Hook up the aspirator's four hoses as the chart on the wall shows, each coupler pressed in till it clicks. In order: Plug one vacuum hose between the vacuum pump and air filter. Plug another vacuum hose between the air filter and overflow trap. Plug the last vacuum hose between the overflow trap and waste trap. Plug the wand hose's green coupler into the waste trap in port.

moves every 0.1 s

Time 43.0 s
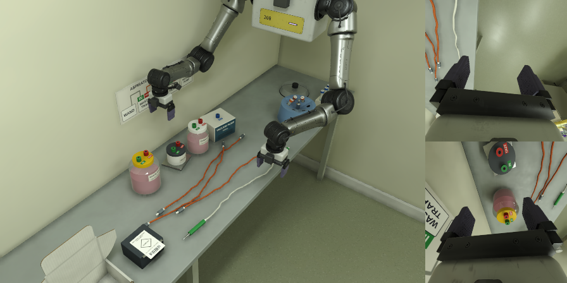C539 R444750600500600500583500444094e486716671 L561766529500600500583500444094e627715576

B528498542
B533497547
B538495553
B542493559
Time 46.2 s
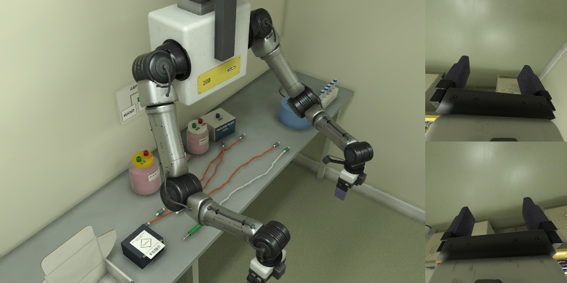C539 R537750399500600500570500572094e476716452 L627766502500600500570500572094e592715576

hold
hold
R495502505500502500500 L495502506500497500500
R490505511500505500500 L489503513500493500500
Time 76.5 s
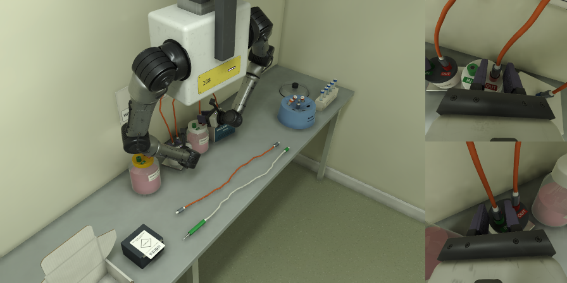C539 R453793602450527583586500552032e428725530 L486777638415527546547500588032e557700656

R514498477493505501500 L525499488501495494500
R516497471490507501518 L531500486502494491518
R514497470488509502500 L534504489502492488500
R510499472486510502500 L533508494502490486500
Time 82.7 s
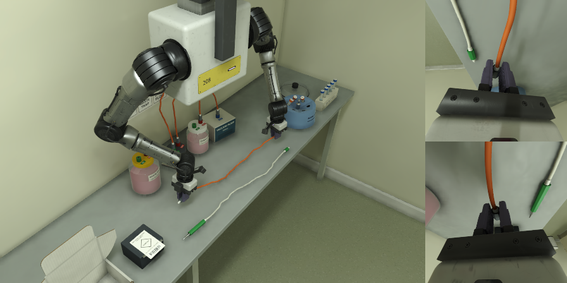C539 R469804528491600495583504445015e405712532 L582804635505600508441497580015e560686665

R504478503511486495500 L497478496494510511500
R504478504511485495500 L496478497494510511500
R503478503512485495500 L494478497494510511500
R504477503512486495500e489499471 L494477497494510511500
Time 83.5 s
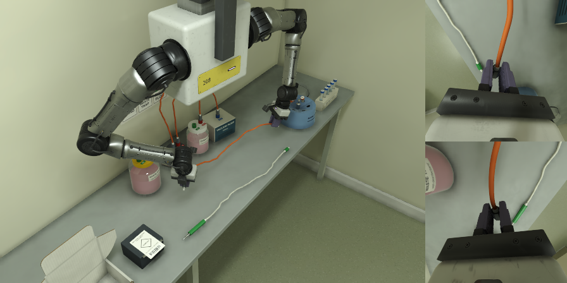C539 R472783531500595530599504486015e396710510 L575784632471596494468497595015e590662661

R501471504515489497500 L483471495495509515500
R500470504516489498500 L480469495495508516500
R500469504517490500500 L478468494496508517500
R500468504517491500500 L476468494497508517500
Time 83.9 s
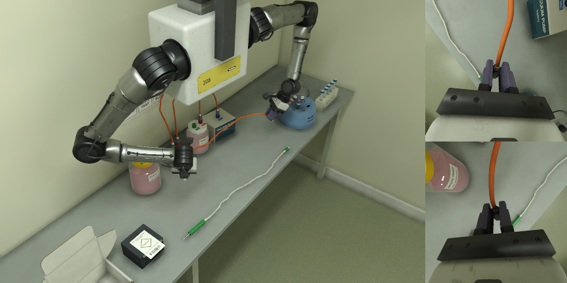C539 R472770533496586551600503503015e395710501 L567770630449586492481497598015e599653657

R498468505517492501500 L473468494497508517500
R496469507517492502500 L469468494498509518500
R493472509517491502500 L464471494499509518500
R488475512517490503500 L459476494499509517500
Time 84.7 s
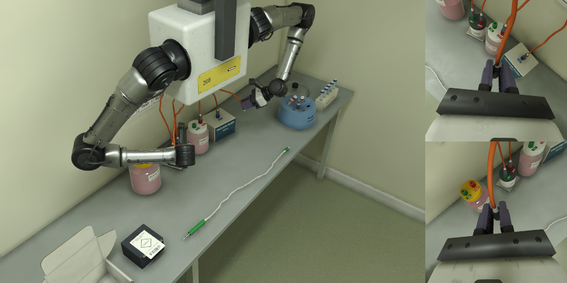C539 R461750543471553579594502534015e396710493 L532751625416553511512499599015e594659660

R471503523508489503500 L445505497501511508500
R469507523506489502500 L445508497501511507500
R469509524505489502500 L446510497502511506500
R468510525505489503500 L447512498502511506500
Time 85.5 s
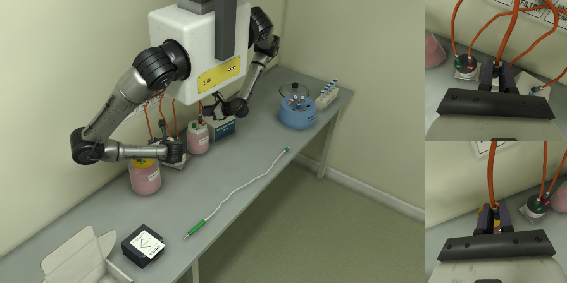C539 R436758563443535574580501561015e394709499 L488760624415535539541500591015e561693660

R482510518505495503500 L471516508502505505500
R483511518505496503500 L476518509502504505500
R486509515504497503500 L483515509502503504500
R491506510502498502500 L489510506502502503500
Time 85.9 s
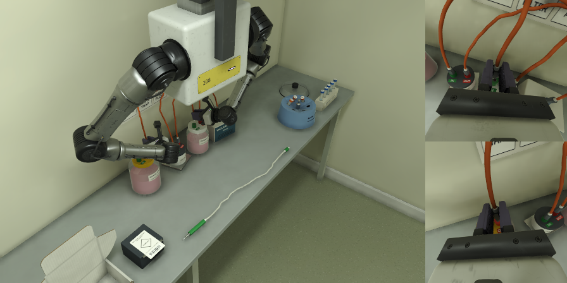C539 R428762571437527573575500566015e395710503 L477767627415527546547500588015e552700657

L495505503
R499501501
hold
hold
hold
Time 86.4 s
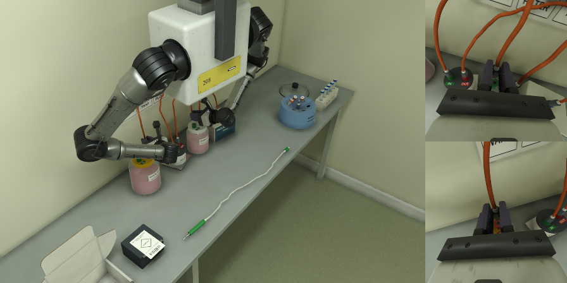C539 R427763572436527572575500566015e395710503 L476768628415526546548500588015e550701656

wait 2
R499503499 L502503501
R498507499 L503506502
R498511498 L504509502
R498513498 L504511502
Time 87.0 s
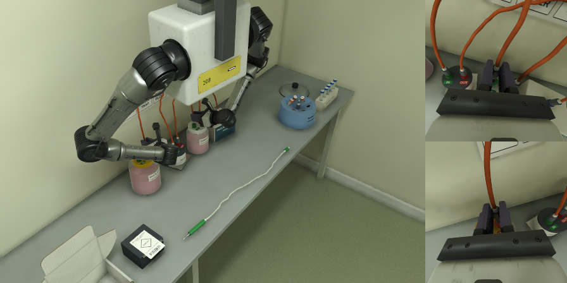C539 R427766572436527572575500566015e396711503 L477770628415526546548500588015e551702655

R498512499 L503511501
R499510500 L501509500
R500507500 L500507500
R500505500 L500505500
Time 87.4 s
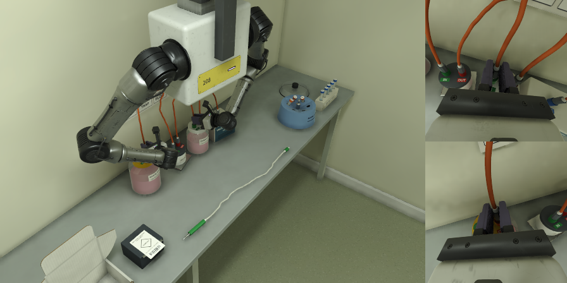C539 R426769571436526572575500566015e397712503 L478774629415525546548500588015e550704654

L501504500
hold
R500502499
hold
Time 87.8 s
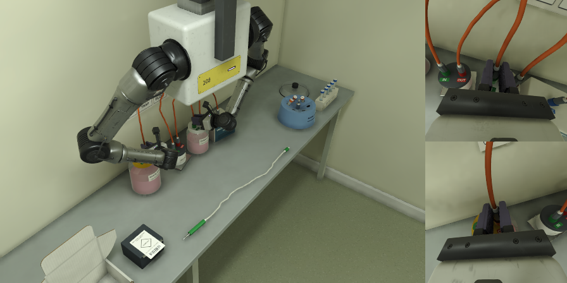C539 R426770571436526572575500566015e397712504 L478775629415525546548500588015e550704654

hold
R500503499 L501503500
R500504499 L501504500
R500507499 L501506500
R500509499 L501509500
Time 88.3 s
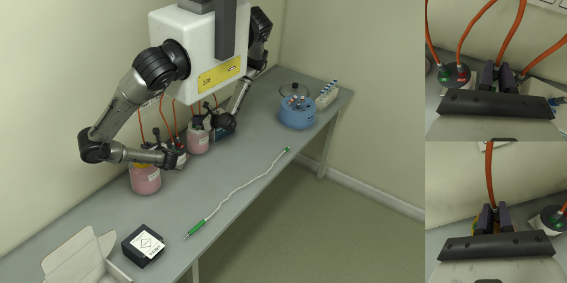C539 R426771571436525572575500566015e398712504 L478775629415525546548500588015e549704653

R500511499 L501511500
R500512500 L501513500
R500511500 L501512500
R500512500 L501511500
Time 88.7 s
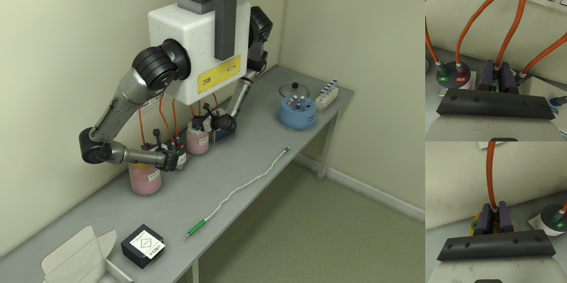C539 R426772571436524572575500567015e399713504 L478776629415523547548500588015e549705652

hold
hold
hold
R500509500 L501508500
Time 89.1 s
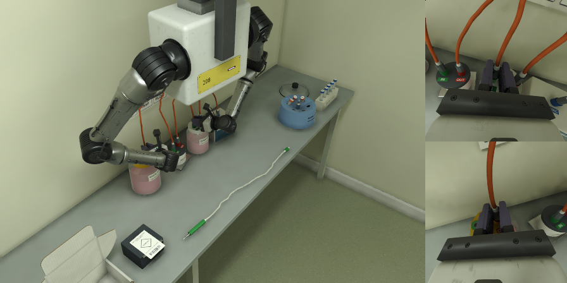C539 R426772571435523572575500567015e399713504 L478777629415523547548500588015e549706652

R500507500 L501506500
R500505500 L501505500
R500503500498501498517 L501503500498500497517
R500502500
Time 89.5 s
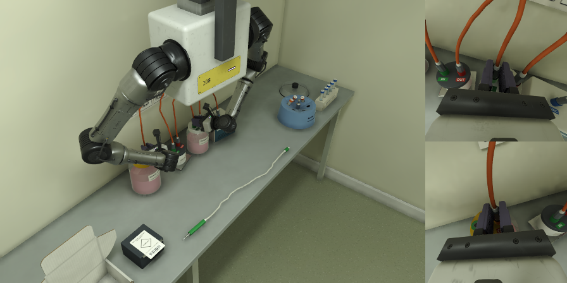C539 R426772571436524573575500566015e399713504 L478777629415524547548500588015e549706652

L501502500
hold
hold
hold
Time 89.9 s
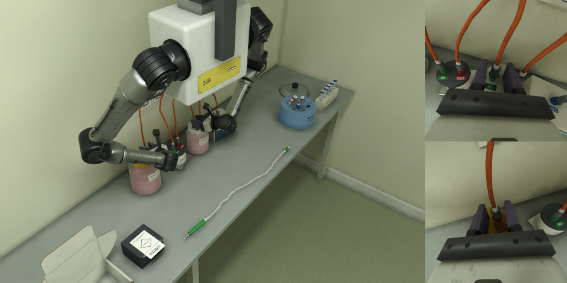C539 R426772571436526573575500566032e398713504 L478777629415526546548500588032e549705653

hold
hold
R505499494 L506500496500499498500
R510498488499500500500 L514499492501497496500
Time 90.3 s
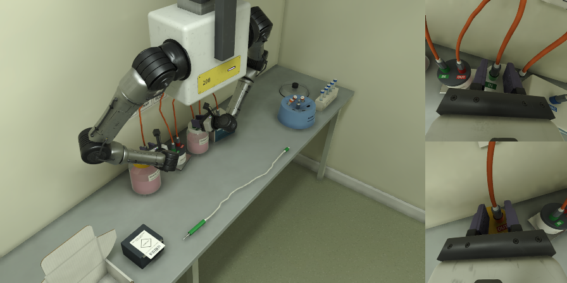C539 R427772570436526573575500566032e398713503 L479777628415527546547499588032e550705653

R517497478498500499500 L525499488501495494500
R520495471 L533500486501493491518
R519493466498500498500 L538504489502491488500
R515493464498500498500 L539508493503490486500
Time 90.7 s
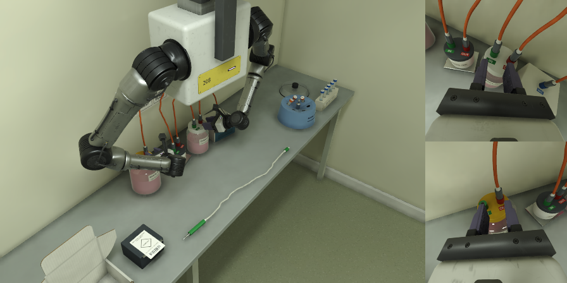C539 R435769557437530572575500566032e400714497 L494777623416539537536490593034e557700655

R511493464498500498500 L538510498503489485500
R510493465498500498500 L538512498502489485500
R509493465498500498500e502497470 L538512500502490485500
R508493465498500498500e503496467 L537512500502489485500
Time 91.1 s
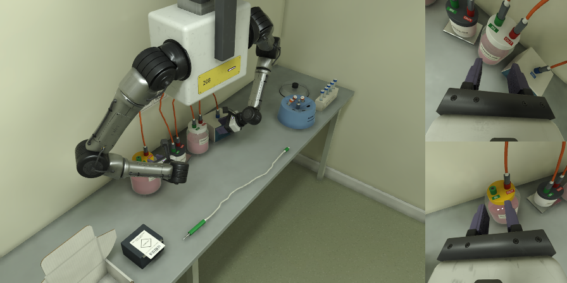C539 R440766542438534571575500566032e400712486 L510782623421556525517481597050e564694659

R508493464498500498500e503494472 L538512499502489485500
R508492466498500498500e504493471 L538512500503489485500
R509493466497500498500e506492467 L538513501503489485500
R509493465e505492471 L538513500502489485500
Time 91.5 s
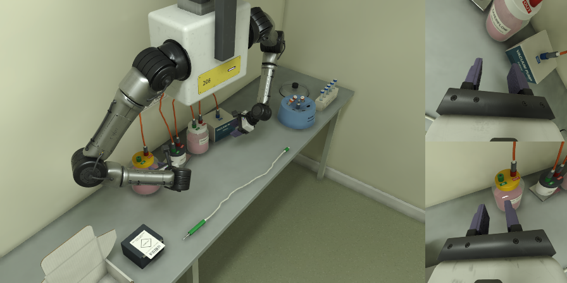C539 R443762526439539569575500566032e401709473 L527787622432572516496475597050e568688661

R508493465498500498500 L538512500502490485500
R508493466498500498500e504490474 L538512501503489485500
R508492465498500498500e507488470 L539512501503489485500
R509492465497500498500e506488474 L539512500502489485500
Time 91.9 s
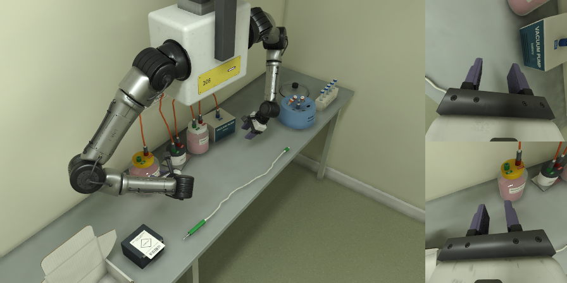C539 R447759511441543568575500566032e403705461 L544792623448585509475475593050e571685662

R509493466497500498500 L538512500502490485500
R508493466498500498500 L538513501503490485500
R508493465498500498500e506486476 L539513501503489485500
R508493465498500498500e508485475 L539512501502489485500
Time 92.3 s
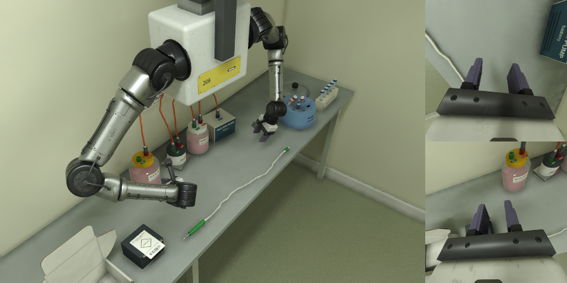C539 R451756496442547566575500566032e405699452 L561798623467594506455479587050e570684663

R509492464498500498500 L539512501502489484500
R509492465498500498500 L539512501503489484500
R508493465497500499500 L539512501503490485500
R508493465497500498500e508485480 L540512501502490485500
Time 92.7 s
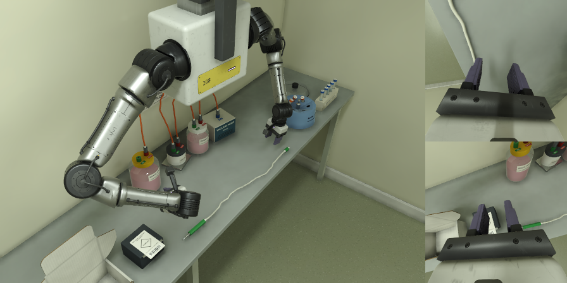C539 R455752481443551565575500566032e407694444 L578803624488599506438488578050e567688662

R508493466498500498500e508485481 L539511501502489485500
R508492467498500498500e506489487 L536511501503490485500
R506494475e504493492 L529509502502492488500
R504496482499499499500 L520506502501494492500
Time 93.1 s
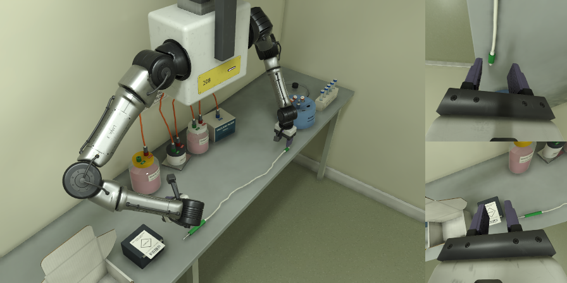C539 R458749468445554564575500566032e410689438 L592807624506599508427499568050e562694659

R503499491 L511503501501497496500
R501500497499500500500
hold
hold
hold
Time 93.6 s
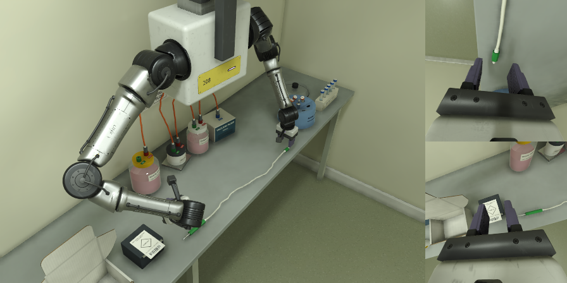C539 R458749467445555563575500566032e410688437 L594808624508599509426500567050e561695658

L501506501502500498485
L502513502504501496500
L502521502506501494500
L503526503507501493500
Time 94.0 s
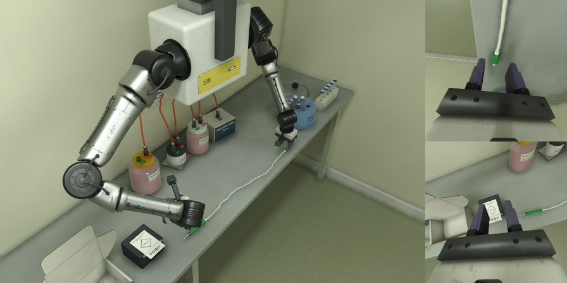C539 R458749467445555563575500566032e410688437 L594813625513598514426500568037e558701655

L502524502505501495500
L501518501
L501512501501500499500
L500508500
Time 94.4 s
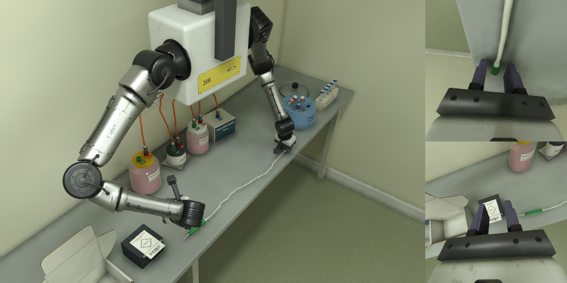C539 R458749467445555563575500566032e410688437 L595821626518597519427500568035e555708648

hold
L500501500
L501500501500500500465
L500500500
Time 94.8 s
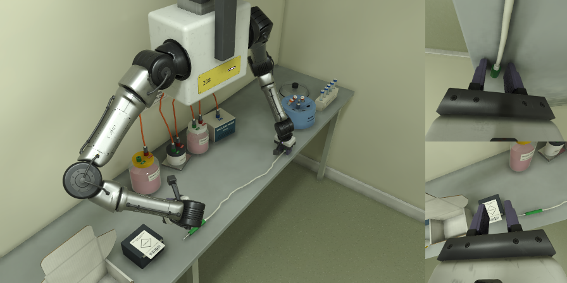C539 R458749467445555563575500566032e410688437 L595822626518597519427500568035e555709648

hold
hold
hold
hold
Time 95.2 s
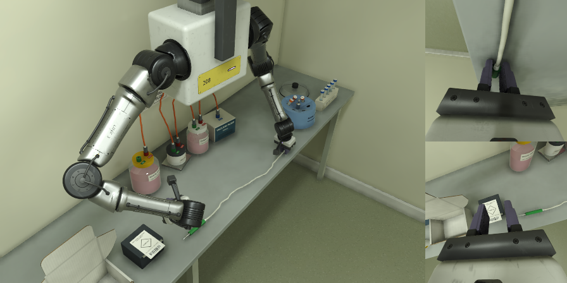C539 R458749467445555563575500566032e410688437 L595822626518597519427500568016e555709648

hold
hold
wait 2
L500493500
L499485501500500501500
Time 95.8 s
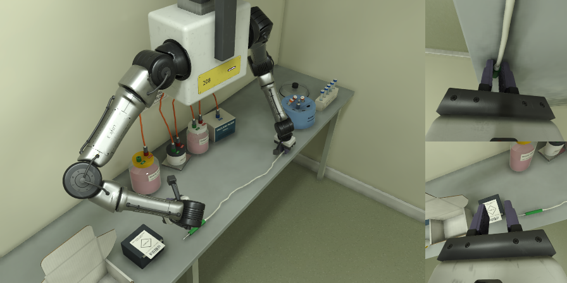C539 R458749467445555563575500566032e410688437 L595821626518597519427500568015e554708649

L493474503498502504500e507476522
L485466505495504507500e512465530
L476462507492506510500e516456533
L470461508490508513500
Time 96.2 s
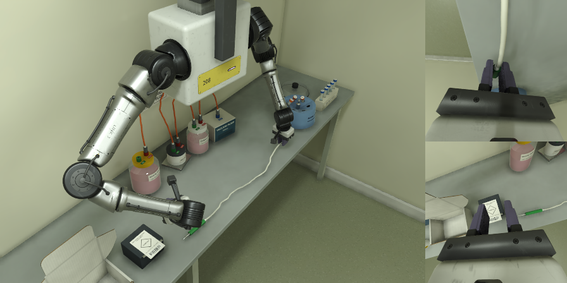C539 R458749467445555563575500566032e410688437 L589808628510599512431498572015e559694660

L467462509490509514500
L467463510490508515500
L465463509489508515500
L465462508489509515500e543451501
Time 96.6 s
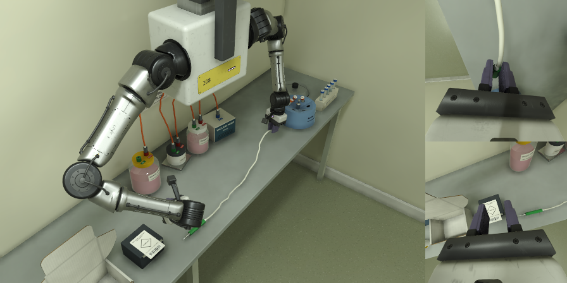C539 R458749467445555563575500566032e410688437 L574791631490599497441497580015e570672669

L462462506490509515500e552455490
L459462504490509515500e554462481
L456462502491508515500e547470478
L454461500492508515500e536478479
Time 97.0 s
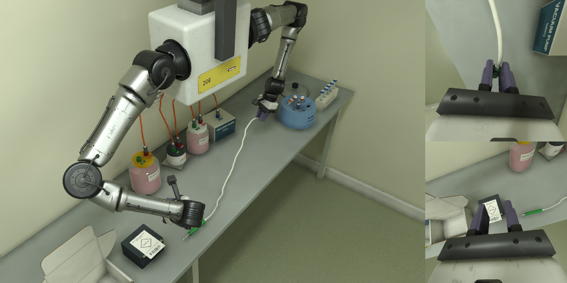C539 R458749467445555563575500566032e410688437 L557775633468594486453497588015e591656663

L453462497493508515500e526484483
L453463495493507514500
L451464492494507514500
L450465490495507513500
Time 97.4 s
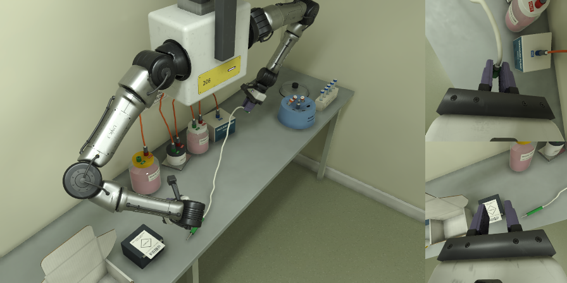C539 R458749467445555563575500566032e410688437 L537760631448583481463497593015e598651658

L451467488495507512500
L451468487496506512500
L451470486497506512500
L451471484497506512500
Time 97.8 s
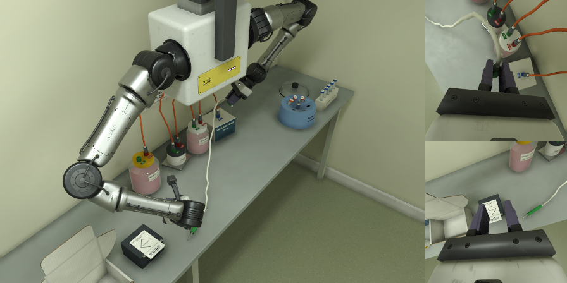C539 R458749467445555563575500566032e410688437 L516746625432572483473497596015e596652660

L450474481497506511500
L451477479497506510500
L451481476497507510500
L451484474498507510500
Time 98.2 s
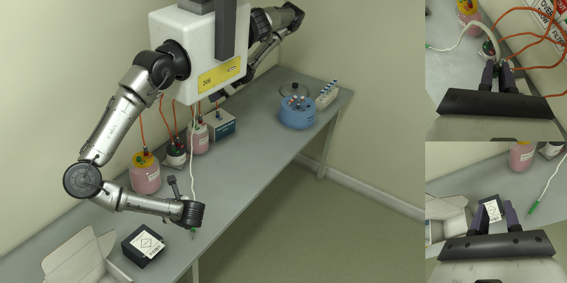C539 R458749467445555563575500566032e410688437 L495736616421560487482498598015e583663666

L452489471498507509500
L454493470498508508500e451548501
L455497467499508507500e448552493
L457501465500508506500
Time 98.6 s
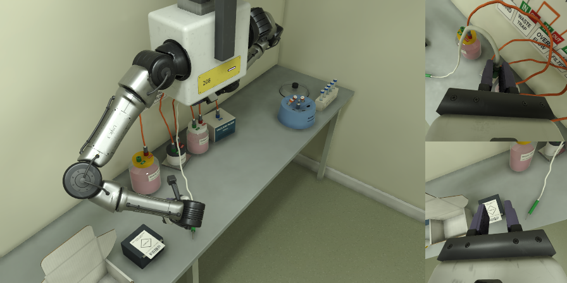C539 R458749467445555563575500566032e410688437 L475733603413549495494499600015e562683667

L459505464500508505500
L461509463500508504500
L463512462500507504500
L464515461500507504500
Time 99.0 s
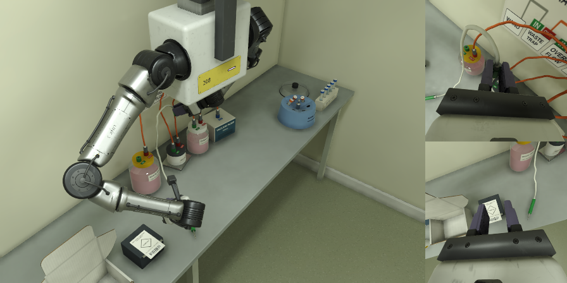C539 R458749467444555563575500566032e410688437 L457736587410543505505499600015e539704655

L465517461500508503500
L465518461500508503500
L465518462500507503500
L466519465500507503500
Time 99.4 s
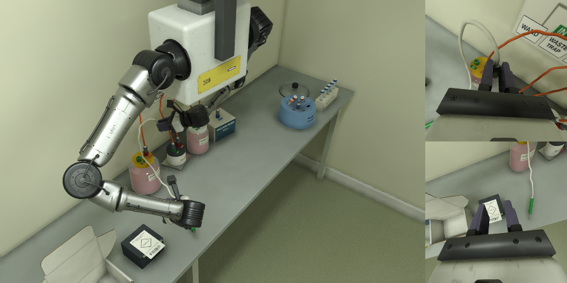C539 R458749467444555563575500566032e410688437 L442744570409539516517499599015e523719635

L468519469500507503500
L471518473500506503500
L474519480501505503500
L475520487501504504500
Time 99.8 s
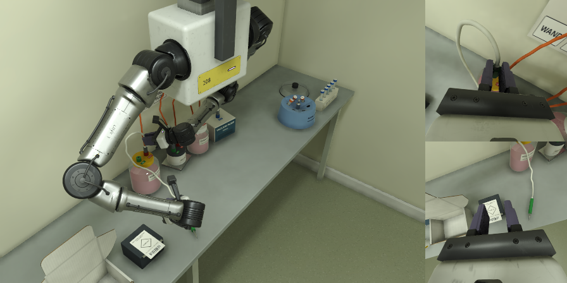C539 R458749467444555563575500566032e410688437 L429752559409534525527500596015e512724616

L477522495501504505500
L479523502501503505500
L485519505501502504500
L490513504501501502500
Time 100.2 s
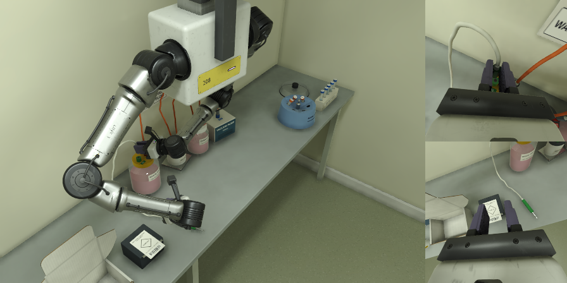C539 R458749467445555563575500566032e410688437 L420761558408527530531500595015e507725608

L495507502
hold
hold
hold
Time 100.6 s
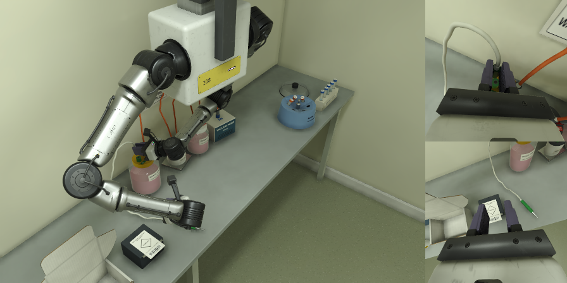C539 R458749467445555563575500566032e410688437 L419763559409526531532500595015e506725608

hold
hold
hold
hold
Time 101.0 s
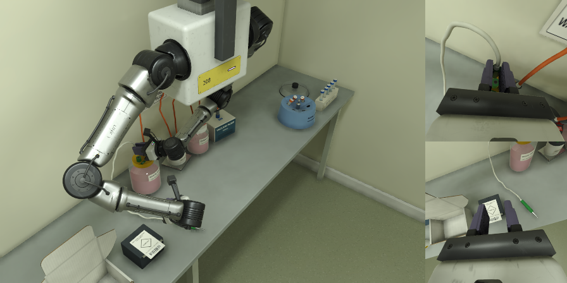C539 R458749467445555563575500566032e410688437 L419763559409527531532500595015e506725608

hold
L500501500
L501503501
L503505503500500501500
L504509504
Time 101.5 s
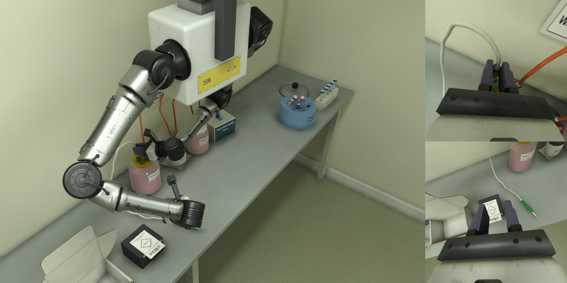C539 R458749467445555563575500566032e410688437 L419764559408526531532500595015e507725608

L503511504
L502511503
L501509502
L500507500
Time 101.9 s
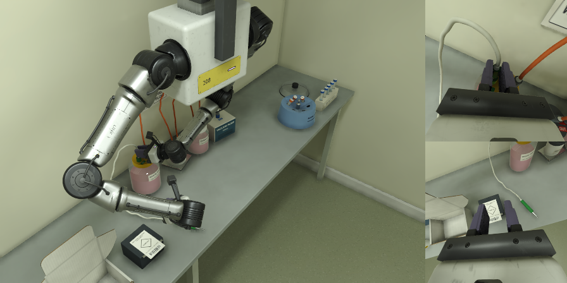C539 R458749467445555563575500566032e410688437 L420769561408526531532500595015e507725607

L500505499
hold
hold
L500504500
L500506500
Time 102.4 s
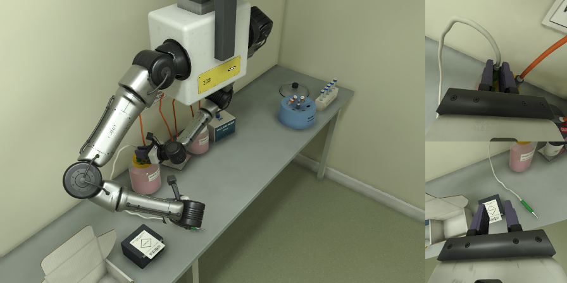C539 R458749467445555563575500566032e410688437 L420769561408525531532500595015e507726607

L500508500
L500511500
L500511500
L500513500499500498500
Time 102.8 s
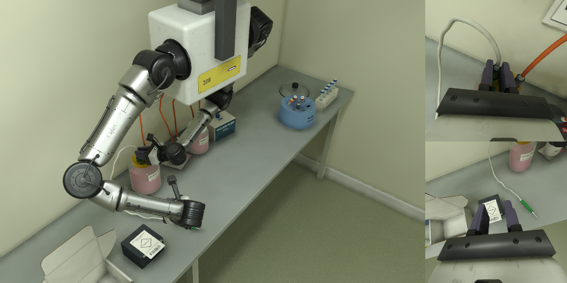C539 R458749467445555563575500566032e410688437 L420770561408524531532500595015e507726606

L500514500
L500515500
hold
hold
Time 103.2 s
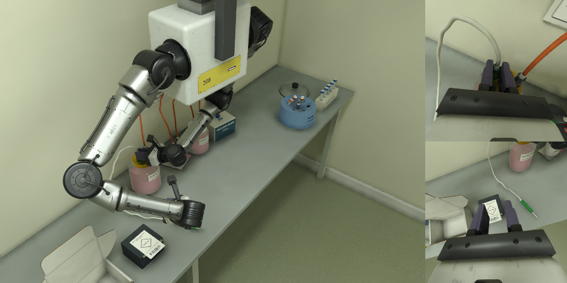C539 R458749467445555563575500566032e410688437 L420772561408523532532500595015e507726605

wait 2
L500509500
L500507500
L500505500
L501503500499499498517
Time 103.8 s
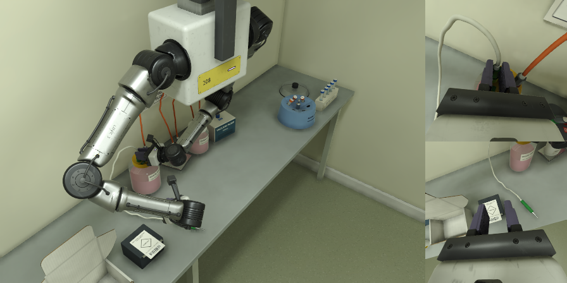C539 R458749467445555563575500566032e410688437 L420772561408524531532500595015e507726605

L501502500
hold
hold
L499500500500500499500
